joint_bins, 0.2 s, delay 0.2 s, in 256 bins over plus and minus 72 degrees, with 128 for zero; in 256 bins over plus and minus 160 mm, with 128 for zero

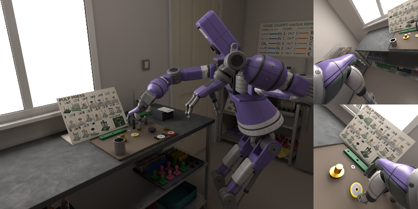R joints 112 12 -107 69 -126 77 -78, 645 -64 74, 2 -1 -100, 83 -56 2, 58, tips 15 11 124, 23 83 125, 6 84 125, -10 40 66. L joints 113 114 -60 123 96 -77 17, 329 452 321, 0 0 -100, -100 -9 0, 96, tips 15 12 123, 21 -106 124, 4 -106 125, -13 -107 122. Torso joints 436. Base. Camera 518 1264 611, -1 -96 -29, -100 2 -3

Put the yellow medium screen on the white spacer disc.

125 127 127 125 126 126 129 154 128 128 128 128 128 128 128 128 128 128 128 128 128 128 128 128 128 128 128 255 128 128 128 128 128 128 128 128 128 128 128 128 128 128 128 128
